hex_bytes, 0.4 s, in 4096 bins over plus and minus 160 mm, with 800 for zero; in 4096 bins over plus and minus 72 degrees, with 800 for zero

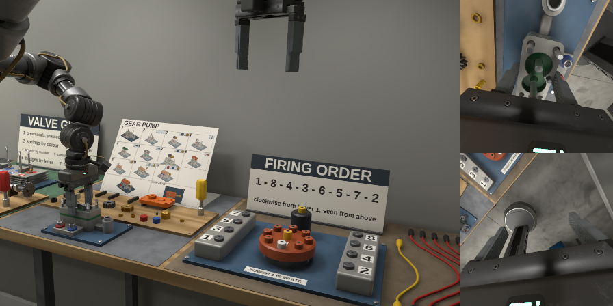R 59 -2 681, 0 100 0, 61 0 -79, 110. L -425 427 1124, 0 100 0, -39 0 -92, 58. Camera 484, 1 22 98, 100 -3 0

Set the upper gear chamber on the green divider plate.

800800800800800800000800800800800800800569
